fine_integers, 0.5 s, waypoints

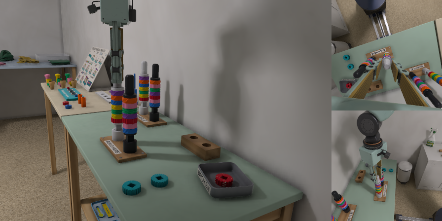R 864 -34 241, 0 0 -100, 44 90 0, 37. Camera 559 -885 377, 48 83 -27, 87 -49 3
86403,-3354,24120,7119,30573,-11,3718

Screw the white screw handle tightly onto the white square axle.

86397,-3355,24116,-5572,30893,14,3718
